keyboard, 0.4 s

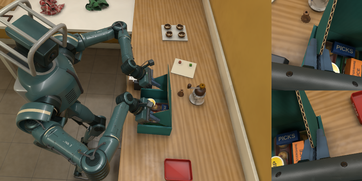R 111 897 483, 73 68 -6, -9 1 -100, 3. L 128 898 693, 74 67 0, 1 -1 -100, 3. Base. Camera 1054, 1 81 59, 100 -1 0

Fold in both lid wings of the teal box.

R> a13 f21 s2 k2 q2 l13 L> a13 f20 w2 e2 l13
